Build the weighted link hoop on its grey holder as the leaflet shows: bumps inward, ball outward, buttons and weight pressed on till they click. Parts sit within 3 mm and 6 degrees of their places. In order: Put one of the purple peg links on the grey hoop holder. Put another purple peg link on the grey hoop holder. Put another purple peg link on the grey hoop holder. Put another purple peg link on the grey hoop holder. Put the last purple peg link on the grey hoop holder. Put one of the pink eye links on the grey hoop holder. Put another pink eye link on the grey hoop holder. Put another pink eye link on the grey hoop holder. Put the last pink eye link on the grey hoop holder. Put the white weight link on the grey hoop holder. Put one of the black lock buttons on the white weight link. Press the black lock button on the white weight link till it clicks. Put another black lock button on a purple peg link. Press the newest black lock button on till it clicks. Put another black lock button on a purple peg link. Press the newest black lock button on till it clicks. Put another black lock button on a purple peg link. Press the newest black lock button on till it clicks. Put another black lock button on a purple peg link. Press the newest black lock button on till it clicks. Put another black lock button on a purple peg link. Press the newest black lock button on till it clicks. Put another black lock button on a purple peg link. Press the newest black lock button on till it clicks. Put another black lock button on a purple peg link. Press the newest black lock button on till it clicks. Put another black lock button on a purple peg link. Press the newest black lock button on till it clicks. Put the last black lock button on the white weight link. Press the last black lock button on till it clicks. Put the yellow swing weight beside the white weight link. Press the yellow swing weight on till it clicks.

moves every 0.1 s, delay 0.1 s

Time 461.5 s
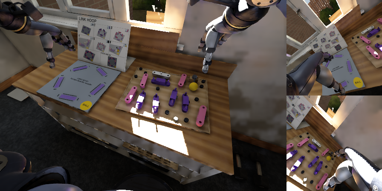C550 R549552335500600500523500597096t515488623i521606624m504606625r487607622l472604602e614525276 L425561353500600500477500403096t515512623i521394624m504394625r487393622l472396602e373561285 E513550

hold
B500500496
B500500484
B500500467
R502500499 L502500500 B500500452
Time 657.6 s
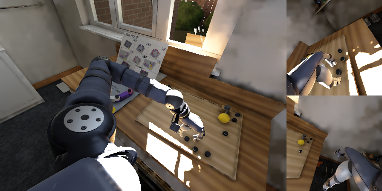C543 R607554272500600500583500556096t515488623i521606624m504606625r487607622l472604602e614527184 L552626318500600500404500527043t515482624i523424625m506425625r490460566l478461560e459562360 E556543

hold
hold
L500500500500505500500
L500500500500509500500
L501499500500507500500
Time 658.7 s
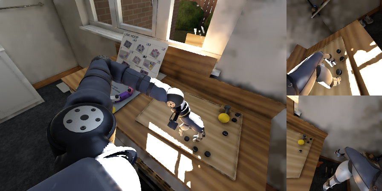C543 R607554272500600500583500555096t515488623i521606624m504606625r487607622l472604602e614527184 L552626318500600500407500536043t515482624i523424625m506425625r490460566l478461560e459562360 E556543

L499515501t500495500i500505500m500505500
L499514501t500495500i500505500m500505500
L500508500t500496500i500505500m500505500
L500504500t500496500i500505500m500505500
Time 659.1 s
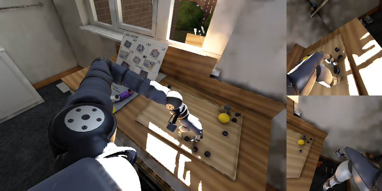C543 R607554272500600500583500555096t515488623i521606624m504606625r487607622l472604602e614527184 L552631318500600500407500536034t515478624i523429625m506429625r490460566l478461560e459564360 E556543

L500502500t500496500i500505500m500505500
Lt500495500i500505500m500505500
Lt500495500i500505500m500505500
Lt500494500i500506500m500505500
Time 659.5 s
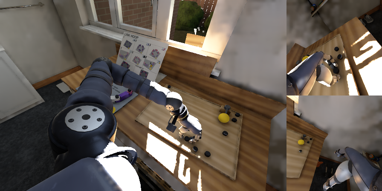C543 R607554272500600500583500556096t515488623i521606624m504606625r487607622l472604602e614527184 L552632318500600500407500536024t515475625i523436626m506436625r490460566l478461560e460564360 E556543

Lt500493500i500506500m500505500
Lt500492499i500506500m500505500
Lt500496499i500506500m500505500
Lt501493498i500502499m500501499
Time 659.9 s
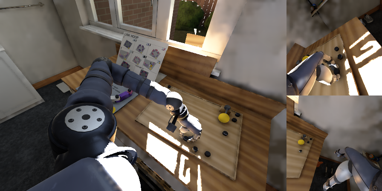C543 R607554272500600500583500556096t515488623i521606624m504606625r487607622l472604602e614527184 L552631318500600500407500536017t514474625i524442626m506441626r490460566l478461560e460564360 E556543

L500502500t501488497i499503498m500502498r500500499l500500498
L499498500t502483496i499504498m499503498r500500497l501500497
L499493500i499506498m499505498
L500484501i499507498r500500497l501499497
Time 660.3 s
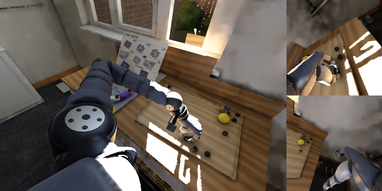C543 R607554272500600500583500555096t515488623i521606624m504606625r487607622l472604602e614527184 L552631318500600500407500536015t515471625i524442626m506441625r490460564l479461558e459564360 E556543

L500479500t501488497i498508497m500507497r500500497
L500485499r500500497l501499498
Lm500506497r500500497l500500498
hold
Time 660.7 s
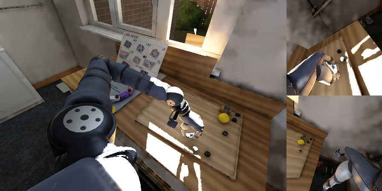C543 R607554272500600500583500555096t515488623i521606624m504606625r487607622l472604602e614527184 L552625318500600500407500536014t515471625i524442626m506442625r490460561l479460555e458562360 E556543

Lt501487497m500505498r500499497l500500498
L500499500
hold
Lr499499499l500499499
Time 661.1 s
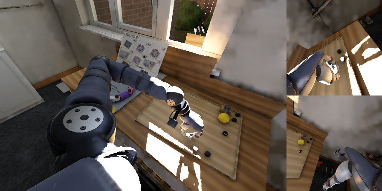C543 R607554272500600500583500556096t515488623i521606624m504606625r487607622l472604602e614527184 L552624318500600500407500536014t514471625i524442626m506442625r491459557l479460552e458562360 E556543

hold
L500498501500499500500
L498489503500498500500r500499499l500499499
L495479508500496500500
L484479525500487500500
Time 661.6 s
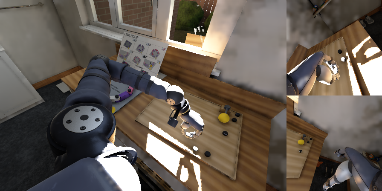C543 R607554272500600500583500556096t515488623i521606624m504606625r487607622l472604602e613527184 L551621319500600500406500534014t514471625i524442626m506442625r490458556l478459551e456560359 E556543

L473483542500478500500
L466491552499473500500
L465497554500472500500
L465500554500471501500
